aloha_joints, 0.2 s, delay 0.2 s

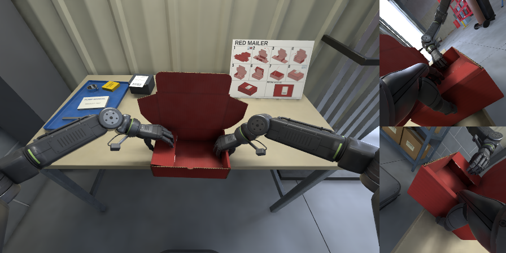R joints 66 50 -86 97 102 -52 -54, 473 -132 795, 2 -1 -100, 0 100 0, 5, tips 13 32 103, 18 49 105, 3 50 104, -10 49 101, -23 52 92. L joints 55 51 -67 100 113 -52 -60, 474 102 856, 1 -31 -95, -5 95 -31, 59, tips 13 -1 105, 17 -75 106, 3 -70 105, -10 -71 102, -23 -72 92. Torso joints 668. Base. Head 0 47. Camera 132 1 1337, 68 0 -73, 0 -100 0
[0.957, 0.894, -1.168, 1.738, 1.980, -0.902, -1.041, 0.73, 0.013, -0.001, 0.105, 0.017, -0.075, 0.106, 0.003, -0.070, 0.105, -0.010, -0.071, 0.102, -0.023, -0.072, 0.092, 1.158, 0.865, -1.501, 1.700, 1.772, -0.903, -0.942, 0.06, 0.013, 0.032, 0.103, 0.018, 0.049, 0.105, 0.003, 0.050, 0.104, -0.010, 0.049, 0.101, -0.023, 0.052, 0.092, 0.668, 0.000, 0.000, 0.000, 0.002, 0.822]

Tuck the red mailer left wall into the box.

[1.135, 0.802, -1.324, 1.752, 1.682, -1.062, -0.753, 0.64, 0.012, -0.007, 0.105, 0.017, -0.073, 0.105, 0.003, -0.067, 0.105, -0.010, -0.069, 0.102, -0.023, -0.070, 0.092, 1.148, 0.863, -1.500, 1.691, 1.780, -0.897, -0.957, 0.00, 0.014, 0.048, 0.097, 0.017, 0.041, 0.102, 0.003, 0.048, 0.104, -0.010, 0.049, 0.101, -0.023, 0.052, 0.092, 0.667, 0.000, 0.000, 0.000, -0.001, 0.822]
